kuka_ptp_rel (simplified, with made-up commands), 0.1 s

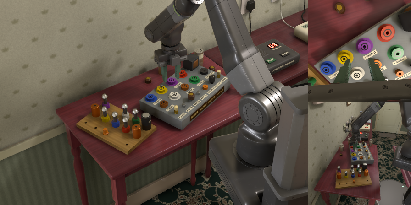R joints -25 44 93 0 43 18, 516 142 896, 0 0 -100, 12 -99 0, 39. Torso joints 494. Camera -954 607 2025, 75 -20 -63, -28 -96 -3

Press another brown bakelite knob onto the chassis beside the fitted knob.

PTP_REL {A1 0.03, A2 2.48, A3 -4.34, A4 0.00, A5 1.87, A6 -0.02}
